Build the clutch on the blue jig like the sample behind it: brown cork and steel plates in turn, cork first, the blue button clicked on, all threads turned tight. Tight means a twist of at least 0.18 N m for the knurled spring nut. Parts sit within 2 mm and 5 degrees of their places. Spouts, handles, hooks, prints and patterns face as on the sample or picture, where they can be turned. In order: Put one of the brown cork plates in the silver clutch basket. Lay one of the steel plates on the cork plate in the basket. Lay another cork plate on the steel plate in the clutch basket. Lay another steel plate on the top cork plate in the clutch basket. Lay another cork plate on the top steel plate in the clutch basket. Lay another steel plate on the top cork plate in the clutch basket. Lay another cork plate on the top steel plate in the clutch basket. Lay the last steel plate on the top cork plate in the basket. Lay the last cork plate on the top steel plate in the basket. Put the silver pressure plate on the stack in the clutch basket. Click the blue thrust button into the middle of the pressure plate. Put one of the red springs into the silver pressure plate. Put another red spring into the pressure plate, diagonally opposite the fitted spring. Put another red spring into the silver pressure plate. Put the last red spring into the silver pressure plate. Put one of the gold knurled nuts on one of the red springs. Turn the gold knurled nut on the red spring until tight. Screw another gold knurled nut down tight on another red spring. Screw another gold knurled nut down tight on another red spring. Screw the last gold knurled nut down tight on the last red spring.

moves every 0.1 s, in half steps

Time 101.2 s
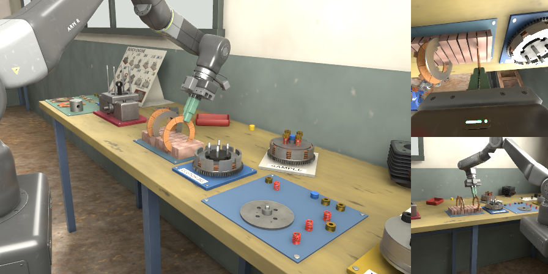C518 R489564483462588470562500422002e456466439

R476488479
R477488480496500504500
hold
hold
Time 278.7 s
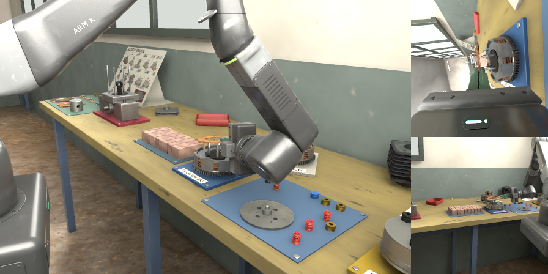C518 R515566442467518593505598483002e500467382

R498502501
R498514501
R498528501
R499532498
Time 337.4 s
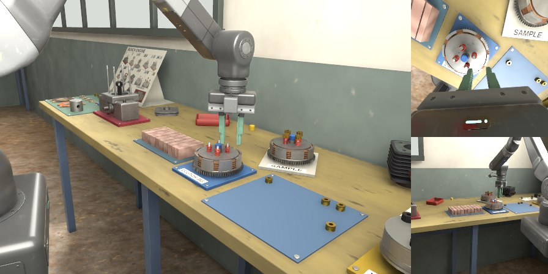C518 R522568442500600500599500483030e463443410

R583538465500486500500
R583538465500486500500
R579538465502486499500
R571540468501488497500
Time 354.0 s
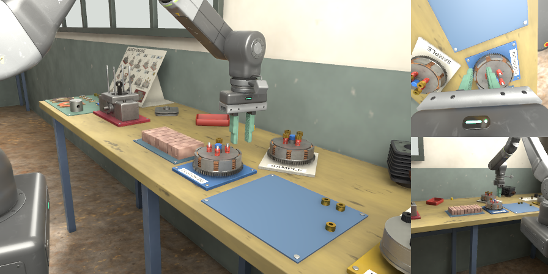C518 R528568444500600500410500456030e467447412

R550512452500460500500
R550512452500462500500
R550510452500462500500
R549510451500460500500
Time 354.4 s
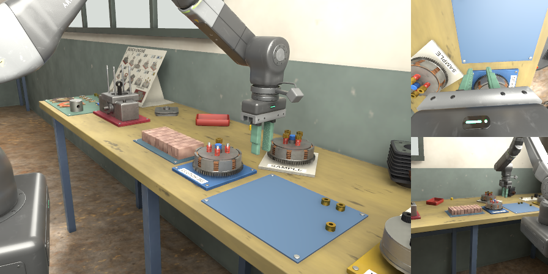C518 R538570435500600500424500435030e474450408

R550512452500460500500
R548512453499462498500
R548510453501462497500
R550512452500462500500
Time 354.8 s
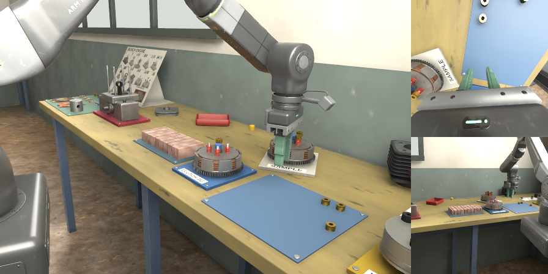C518 R551573424500600500449500414030e482454403

R550512452500460500500
R548512453500460500500
R550510452500462500500
R550512452500462500500
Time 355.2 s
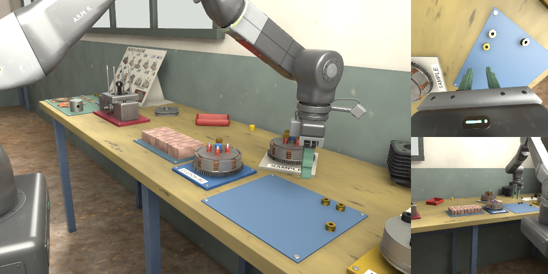C518 R560576415500600500473500404030e489460398

R548512453499462498500
R545514457499464498500
R530526471500474500500
R514536484500486500500
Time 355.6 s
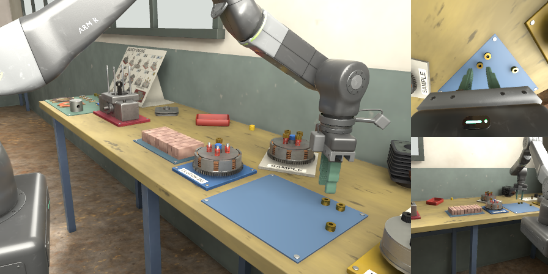C518 R570581407499600500499500400030e496467394

R504524494
R499506498
hold
hold
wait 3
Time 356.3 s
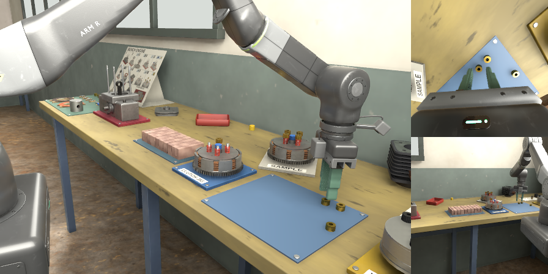C518 R571583406500600500500500400030e497469394

hold
hold
R498498501
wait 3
R498510501
R496520502
R496524502
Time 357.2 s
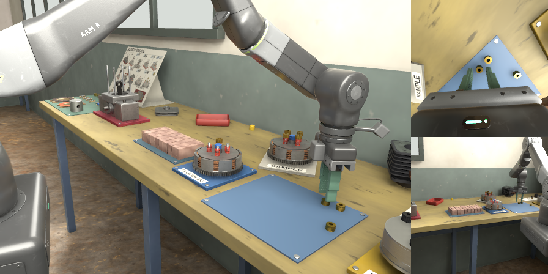C518 R571585407500600500500500400030e498470395

R498520501
R498512501
R497504499
R497500499
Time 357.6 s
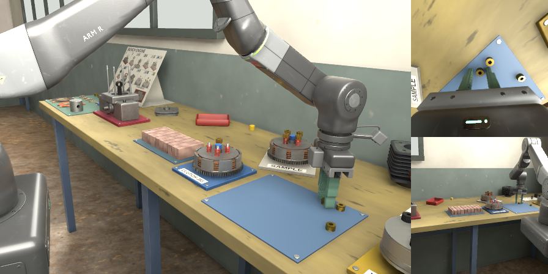C518 R570589407500600500500500400030e499472395

hold
R500500500502500499469
hold
R497498499500500500500
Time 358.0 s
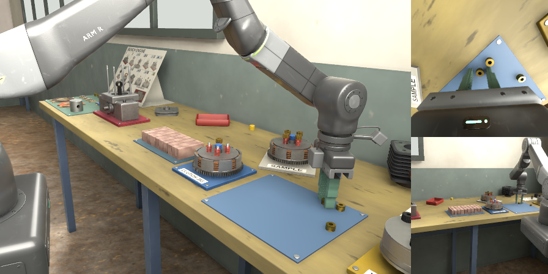C518 R570589407500600500500500400030e499472395

hold
hold
hold
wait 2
R498478501
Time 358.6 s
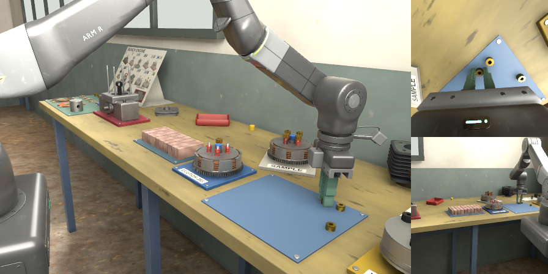C518 R570589407500600500500500400017e499472395

R495460503500496500500
R482454514500484500500
R468462525500472500500
R463472532500464500500
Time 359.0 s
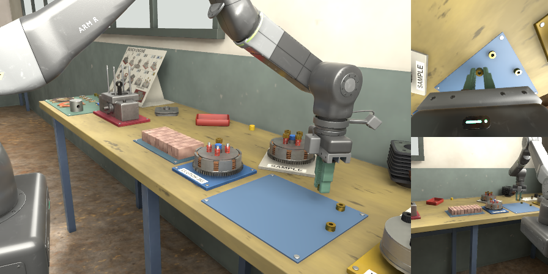C518 R567581410500600500511500401017e494465396

R461480533500462500500
R458484532500464500500
R458486532500464500500
R461486533500462500500
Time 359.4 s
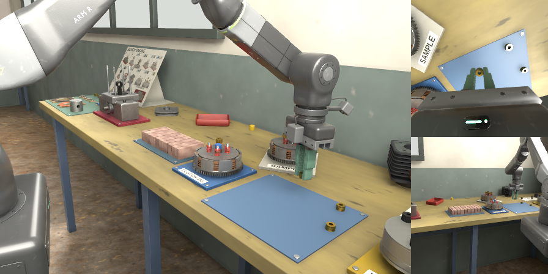C518 R558577417500600500538500408017e489460399

R461484533500462500500
R460484532500464500500
R458486532501464502500
R461484533501462502500
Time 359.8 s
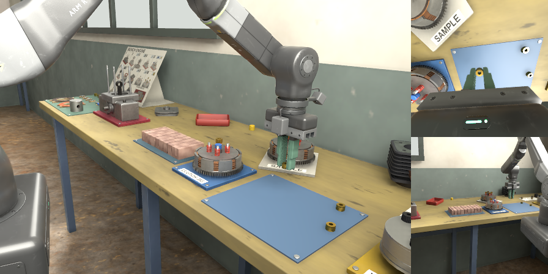C518 R550574424500600500562500422017e483455403

R461486533500462500500
R461484533500464500500
R458484532500464500500
R460486532500462500500
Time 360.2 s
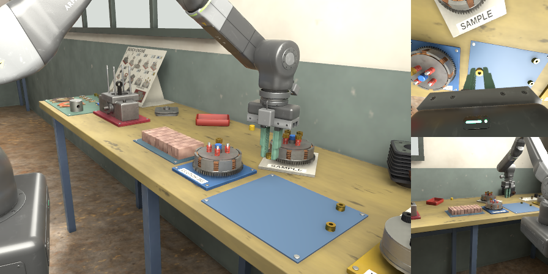C518 R541571431500600500582500442017e477451406

R460486532500462500500
R461486533500464500500
R460484532500464500500
R460484532501462502500
